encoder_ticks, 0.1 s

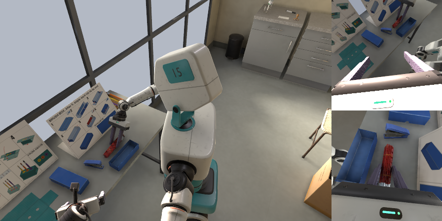R joints 61 53 -78 95 -86 52 -42, 503 -153 828, 16 55 -82, 96 -28 1, 39. L joints 65 90 -51 116 -63 71 -34, 418 300 1056, 31 -53 -79, -86 -50 0, 128. Torso joints 363. Base. Camera 30 614 1919, 13 -71 -69, -98 -18 0
2744,2652,1166,3134,1073,2642,1575,39,2790,3073,1468,3370,1332,2854,1658,128,363,0,0,2048

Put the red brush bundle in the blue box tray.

2757,2660,1170,3151,1074,2656,1591,32,2790,3074,1468,3371,1333,2853,1658,128,363,0,0,2048
